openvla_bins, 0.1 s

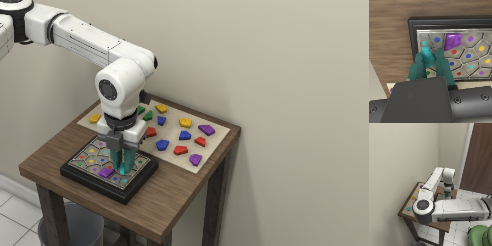R -138 91 1090, -4 77 63, -94 -24 23, 20. Base. Camera 836, 4 -78 -63

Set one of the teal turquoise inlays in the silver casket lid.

128 132 127 128 135 133 39 128 128 128
